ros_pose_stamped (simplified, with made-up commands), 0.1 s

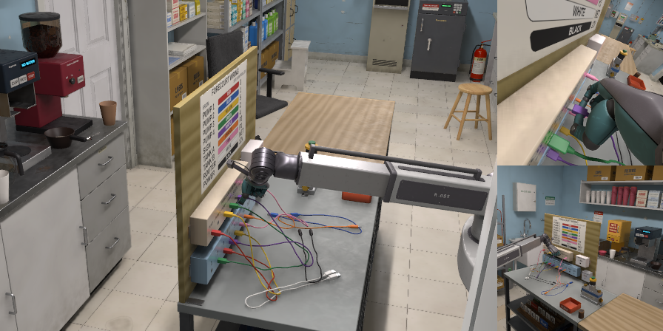R 815 93 181, 34 4 -94, 4 -100 -3, 0, tips 18 36 104, 21 59 104, 7 32 69, -8 29 64, -17 31 56. Base. Camera 367 1699 1028, 24 -89 -40, -96 -27 2
pose: {position: {x: 0.8148, y: 0.0930, z: 0.1810}, orientation: {x: -0.985, y: -0.015, z: -0.173, w: 0.018}}
gripper: {position: 0.0000}
thumb: {thumb_x: 0.0178, thumb_y: 0.0356, thumb_z: 0.1039}
index: {index_x: 0.0211, index_y: 0.0594, index_z: 0.1039}
middle: {middle_x: 0.0068, middle_y: 0.0323, middle_z: 0.0694}
ring: {ring_x: -0.0077, ring_y: 0.0288, ring_z: 0.0638}
little: {little_x: -0.0167, little_y: 0.0313, little_z: 0.0560}
base: {forward: 0.0000, left: 0.0000, turn_left: 0.000}

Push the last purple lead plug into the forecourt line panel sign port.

pose: {position: {x: 0.8163, y: 0.0933, z: 0.1805}, orientation: {x: -0.985, y: -0.012, z: -0.170, w: 0.036}}
thumb: {thumb_x: 0.0199, thumb_y: 0.0486, thumb_z: 0.0969}
index: {index_x: 0.0221, index_y: 0.0443, index_z: 0.0939}
middle: {middle_x: 0.0067, middle_y: 0.0323, middle_z: 0.0701}
ring: {ring_x: -0.0081, ring_y: 0.0292, ring_z: 0.0630}
little: {little_x: -0.0167, little_y: 0.0313, little_z: 0.0566}
base: {forward: 0.0001, left: 0.0000, turn_left: 0.000}
